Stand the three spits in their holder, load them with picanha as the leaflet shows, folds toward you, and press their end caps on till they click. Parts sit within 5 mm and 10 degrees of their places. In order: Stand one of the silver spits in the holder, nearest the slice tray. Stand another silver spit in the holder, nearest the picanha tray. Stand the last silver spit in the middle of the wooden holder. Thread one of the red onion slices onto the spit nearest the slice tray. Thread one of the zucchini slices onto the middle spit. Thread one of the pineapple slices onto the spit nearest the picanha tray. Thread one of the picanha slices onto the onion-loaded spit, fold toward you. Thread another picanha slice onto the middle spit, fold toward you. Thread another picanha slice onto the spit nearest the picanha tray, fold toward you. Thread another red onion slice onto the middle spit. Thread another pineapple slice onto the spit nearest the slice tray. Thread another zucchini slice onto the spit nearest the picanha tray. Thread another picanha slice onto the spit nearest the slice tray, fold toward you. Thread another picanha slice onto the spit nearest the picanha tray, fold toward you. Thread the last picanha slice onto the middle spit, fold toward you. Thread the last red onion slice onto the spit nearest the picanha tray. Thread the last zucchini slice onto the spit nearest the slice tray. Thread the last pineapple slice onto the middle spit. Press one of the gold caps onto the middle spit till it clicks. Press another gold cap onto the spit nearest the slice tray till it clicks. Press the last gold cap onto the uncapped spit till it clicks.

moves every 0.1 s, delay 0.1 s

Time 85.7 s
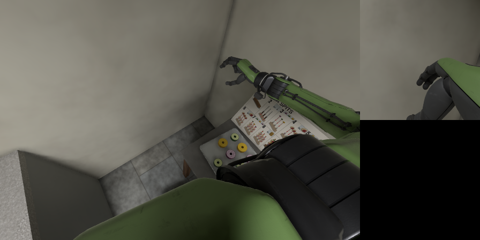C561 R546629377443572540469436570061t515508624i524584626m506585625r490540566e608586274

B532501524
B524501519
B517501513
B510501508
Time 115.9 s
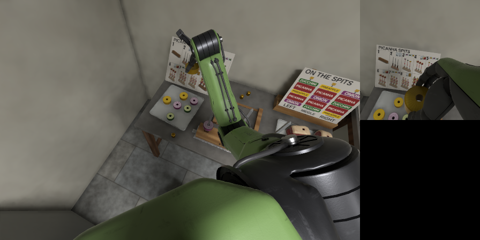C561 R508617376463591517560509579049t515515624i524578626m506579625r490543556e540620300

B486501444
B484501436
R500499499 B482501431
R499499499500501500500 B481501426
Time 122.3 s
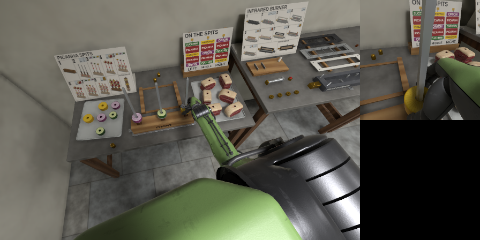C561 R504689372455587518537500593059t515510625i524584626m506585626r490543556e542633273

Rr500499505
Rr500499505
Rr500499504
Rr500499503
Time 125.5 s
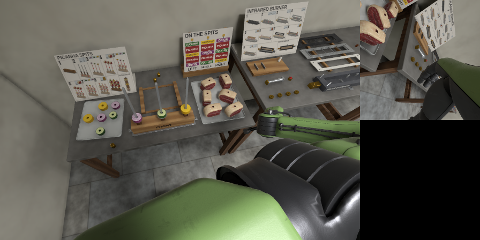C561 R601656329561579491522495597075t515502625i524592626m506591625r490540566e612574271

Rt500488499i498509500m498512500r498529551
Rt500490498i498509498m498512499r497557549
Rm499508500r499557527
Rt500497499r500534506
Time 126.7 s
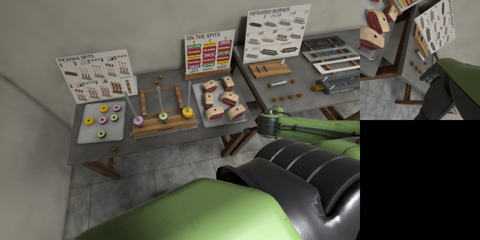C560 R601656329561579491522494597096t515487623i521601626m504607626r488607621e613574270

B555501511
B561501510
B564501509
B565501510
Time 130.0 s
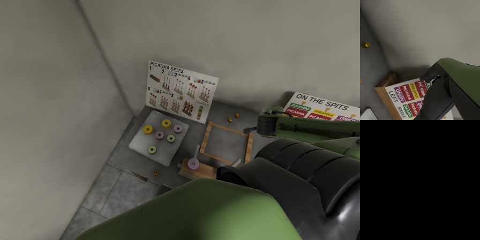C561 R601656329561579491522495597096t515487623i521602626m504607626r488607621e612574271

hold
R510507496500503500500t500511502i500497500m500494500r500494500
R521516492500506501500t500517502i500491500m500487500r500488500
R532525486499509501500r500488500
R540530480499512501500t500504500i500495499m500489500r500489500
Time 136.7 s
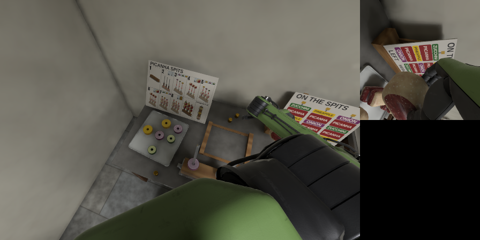C561 R611660326557558442562516577048t516515624i521577625m504577626r488574621e596605269

R455469536501488509500
R456467535501488508500
R456465534503487508500
R456463532504486508500
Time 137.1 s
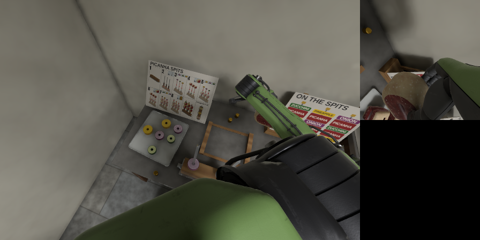C561 R591646342559566453545522587048t516515625i521577625m504577626r487574621e590608278

R457460530505485507500
R458458530507484507500
R460457528508484506500
R461456526508484506500
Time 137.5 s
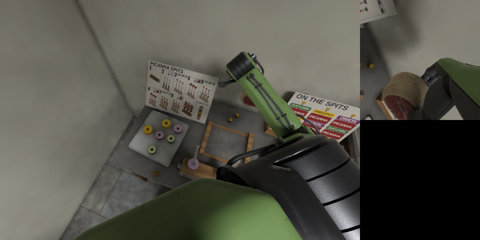C561 R573630356560576474521517596048t516515625i521577625m504577626r487574621e582610288

R461454524510484505500
R461452523511484505500
R462451520512484504500
R462451518513484504500
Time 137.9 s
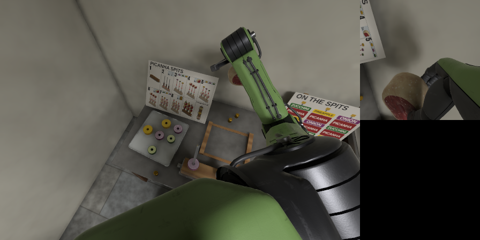C561 R556610368557582500496503600048t516515625i521577625m504577626r487574621e572610298

R462450516513484503500
R464450514513485502500
R470457511512488502500
R478467507510491501500
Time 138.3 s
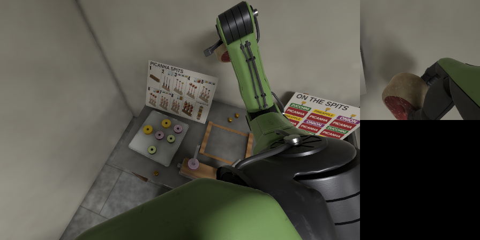C561 R541589376550582529473483595048t515514625i521577625m504577626r487574621e561608308

R488481503506495501500
hold
hold
hold
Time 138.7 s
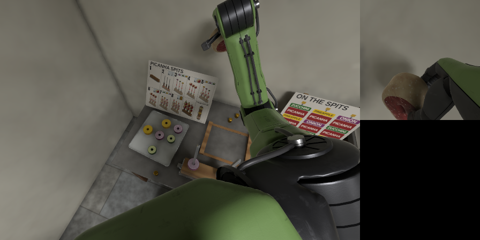C561 R536582378547580537468476592048t515514625i521577625m504577626r487574621e556607311

R499499499
hold
hold
R499498498
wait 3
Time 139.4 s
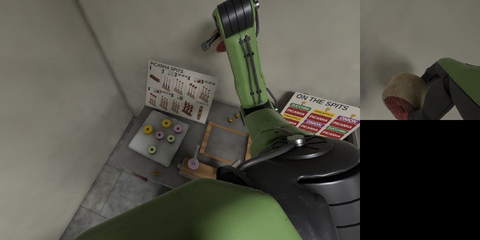C561 R536583377547580537468476592048t515514625i521577625m504577626r487574621e556607311

B498500501
B492500504
B484500509
B476500514
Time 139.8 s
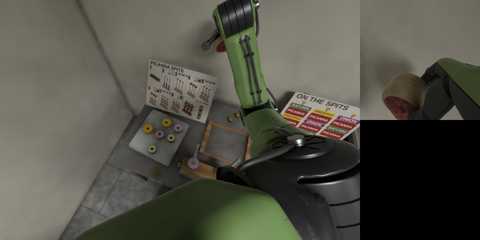C561 R536583377547580537468476592048t515514625i521577625m504577626r487574621e556607310

R500497495 B468499518
B460499522
B453499524
R500498498 B447499526
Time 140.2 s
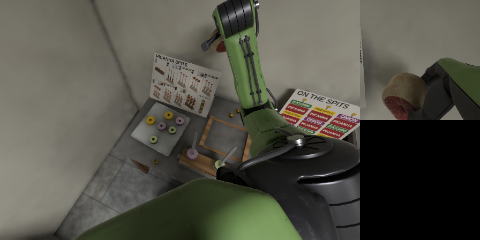C561 R536583377547580537468476592048t515514625i521577625m504577626r487574621e556607312

B442498530
B438498534
R499498498500499500500 B435498535
B432498535
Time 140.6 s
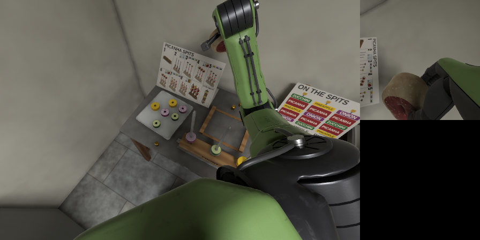C561 R536583377547580537468476592048t515514625i521577625m504577626r487574621e556607313

B430498536
B430497537
B431497537
B432498535
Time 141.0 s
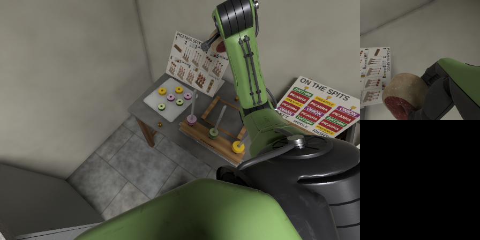C561 R536583377547580537467476591048t515514625i521577625m504577626r487574621e555607314

B435498533
B438498533
B443498530
R499499500500500500500 B448498526
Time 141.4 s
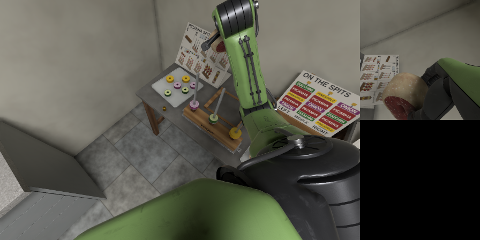C561 R536583377547580537467476591048t515514625i521577625m504577626r487574621e555607314

B455499523
B462499519
R500499501 B469499516
B476499513
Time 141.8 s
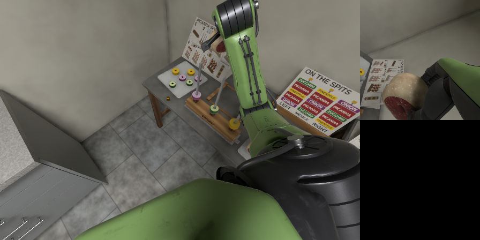C561 R535583377547580538467476591048t515514625i521577625m504577626r487574621e555607313

B485499507
Rt500513498i499493499m501495498r501498500 B493499503
hold
hold
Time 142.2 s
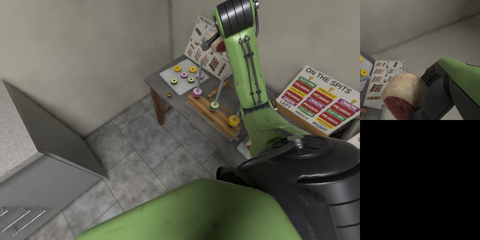C561 R536582377547580538467476591048t515514625i521576625m504577625r488574621e555607312

hold
hold
hold
hold
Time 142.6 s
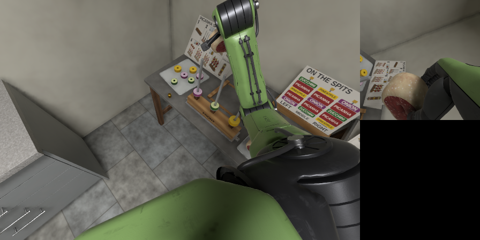C561 R536583377547580537467476592048t516514625i521576625m505576625r488574621e556607311

hold
B500500500
R499502499e499503501
R499509499e499511501
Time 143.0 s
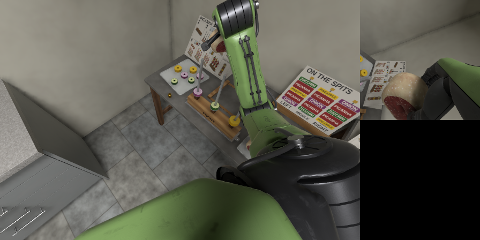C561 R536583377547580537467476592048t516514625i521576625m505576625r488574621e556607311

R500518499e500518500
R500523499e501522498
R500523499e502522498
R500521499e501521499
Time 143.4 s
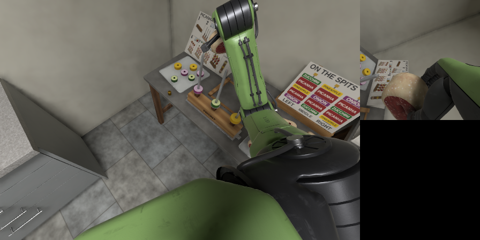C561 R536584377547580537467476592048t516514625i521576625m505576625r488574621e556606310

R499515499e498518503
R499506499e496511505
hold
hold
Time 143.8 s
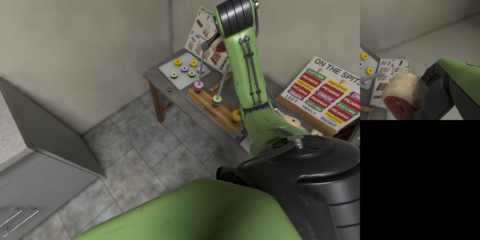C561 R536582377547580537467476591048t516514625i521576625m505576625r488574621e556607311

hold
hold
R496502509499497498500
R491505522497493495500
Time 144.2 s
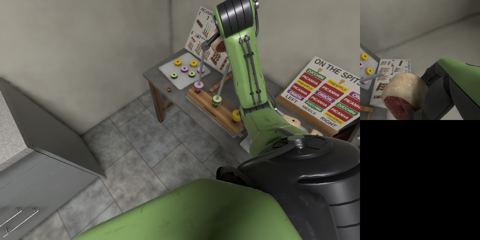C561 R535583378547580538467477591048t516514625i521576625m505576625r488573621e555607311

R484508534496489492500
R478511542496486490500
R474513544497484489500
R472514541497483489500
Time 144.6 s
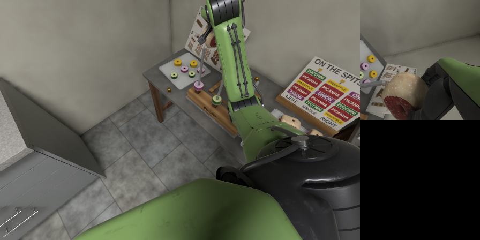C561 R528587394550577541449488585048t516514625i521576625m505576625r488573621e546606314

R474512533498485490500
R478509523500488493500
R487504511
R495500502500498499500
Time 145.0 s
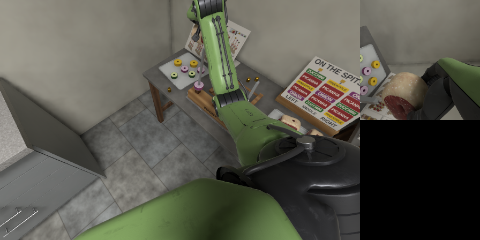C561 R519593407550571549432498574048t516514625i521576625m505576625r488573621e535604317

hold
hold
hold
hold
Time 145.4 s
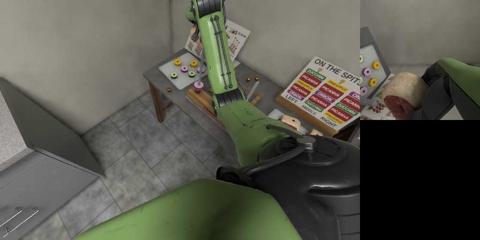C561 R518593407550571549432498573048t516514625i521576625m505576625r488573621e534604318

R500498499
R501497499
hold
hold
hold
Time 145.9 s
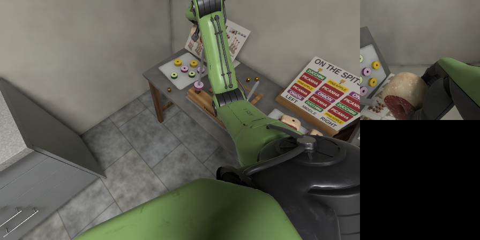C561 R518592407550571549432498573048t516514625i521576625m505576625r488573621e534603318

R505500494499501499500
R510503489499502499500
R509507490499502499500
R505509494
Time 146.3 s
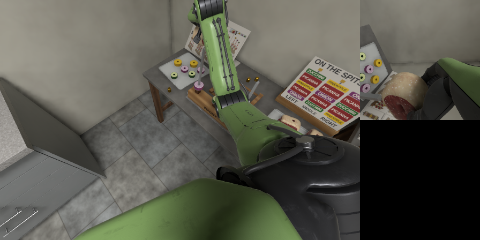C561 R521594405552571547433500575048t516514625i521576625m505576625r488573621e536605317

R501510497
R500511499
R500510499
R500509499
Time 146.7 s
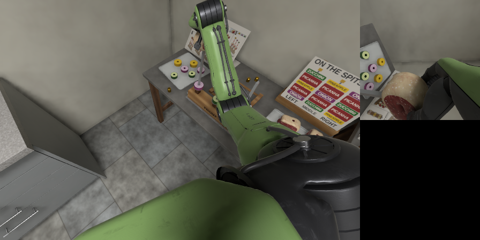C561 R522599404552571546434500575048t516514625i521576625m505576625r488573621e538607314

R500504499t498514498i500494500m499496500r500498499
R499501499
R499499499
hold
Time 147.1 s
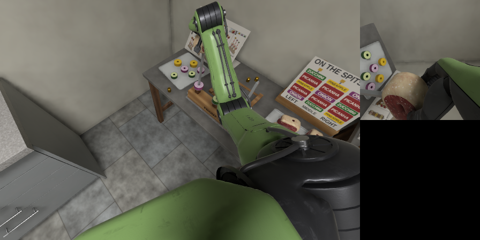C561 R522601404552572546433500575048t516514625i521577626m504577626r488573621e538609313

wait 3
R500498499
hold
hold
R500510499
R499523498500499500500
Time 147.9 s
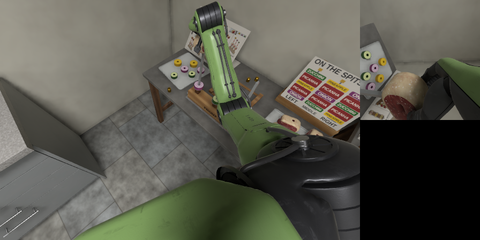C561 R522602404552571547433500575048t516514625i521577626m504577626r488573621e538609313

R499531498
R500532499500498499500
R500532499500498499500
R499533499500498500500t497513498i499493499m500495498r500499500
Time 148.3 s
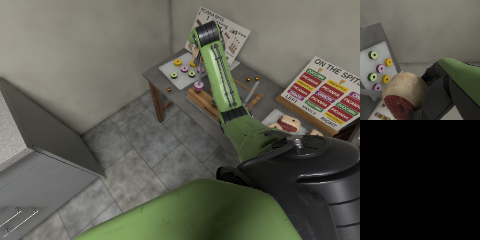C561 R522616404552571547432501573048t516514625i521577626m504577626r488573621e540614308

R499533499500498500500
R500533498500498500500
R500533498501498500500
R499533499501498500500
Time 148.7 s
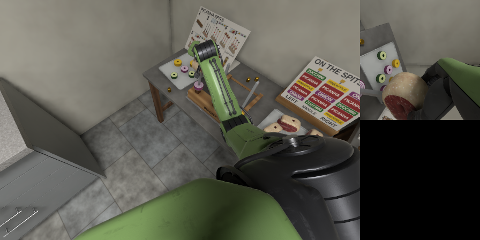C561 R522631404550572549430501571048t515514624i521577626m504577625r488574621e542618302

R499533499500498500500
R499533499500498500500
R499533499500498500500
R500532499500498500500
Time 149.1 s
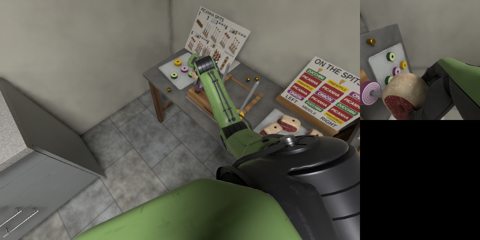C561 R522646404548572550428500569048t515514624i521577626m504577625r488574621e542621297

R500528498500498500500
R499522498501498500500
R499512499
hold
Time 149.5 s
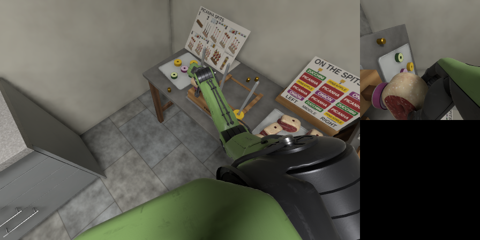C561 R522658404547571552426500567048t515514624i521577626m504577625r488574621e542623295

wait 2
R500499499t499507499i500496499m500497499r500499500
Rt499500500i500499500m500499500r500499500
Rt500499500i500502500m500502500r500502500
Rt500498500i500503500m500503500r500503500
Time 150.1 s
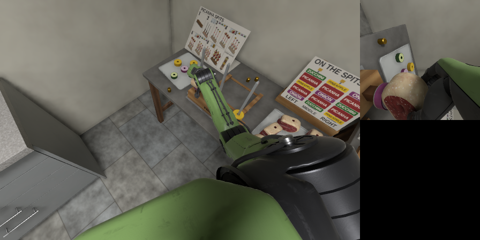C561 R522658404547571552426500567050t516513625i521577626m504577626r488573621e542623295

Rt500497500i500504500m500504500r500505500
Rt499493500i500508500m500507500r500511500
Rt499492500i500510500m500509500r500513500
Rt500495500
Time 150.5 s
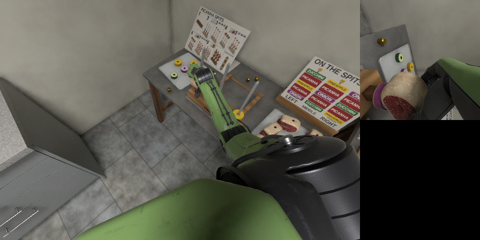C561 R522658404547571552426500567061t515508625i521584626m504584626r488582621e542623295

Rt500498500r500505500
hold
Ri500500499
hold
R500493500
R499481501499501500500
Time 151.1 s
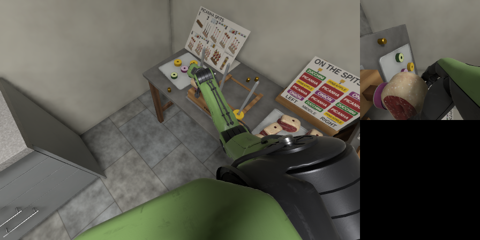C561 R522658404547571552426500567070t515504625i521589625m504589625r488590621e542623295

R498472498498501498500
R495469491498499496500
R490471478496494491500
R484476461492487485500
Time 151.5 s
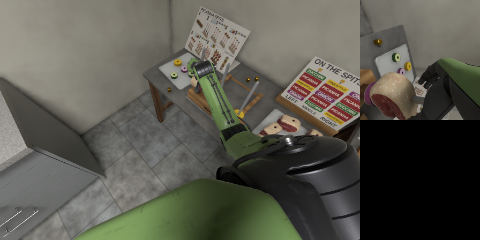C561 R521648402549571551426504567070t515504625i521590625m504589625r488590621e542623296

R483480448490483482500
R486481443490481481500
R490481442490480482500
R493481441490481484500
